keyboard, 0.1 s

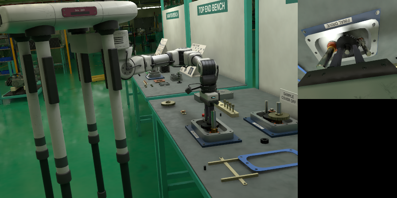R 229 421 1291, 0 100 0, -15 0 99, 34. Base. Camera 1309, -2 23 97, 100 9 0

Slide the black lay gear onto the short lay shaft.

> d1 r18 s1
